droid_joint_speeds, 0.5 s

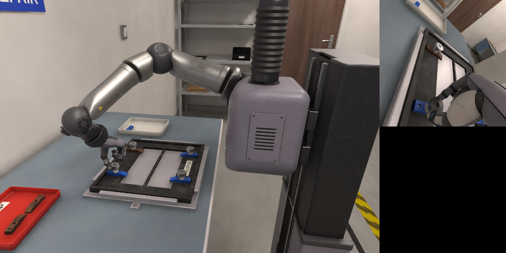R joints 113 5 52 80 123 99 -1, 456 -35 43, -1 1 -100, -51 -86 0, 11, tips 13 22 104, 13 53 105, 6 38 53, -9 37 47. Torso joints 707. Base. Camera 124 589 458, 15 -91 -40, -99 -16 0

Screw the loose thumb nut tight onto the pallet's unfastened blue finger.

[-0.08, 0.38, 0.01, -0.09, 0.72, -0.40, 1.47, 1.00, 0.000, 0.000, 0.000, 0.000, 0.000, 0.000, 0.000, 0.000, 0.000, 0.000, 0.000, 0.000, -0.002, 0.000, 0.000, 0.000]
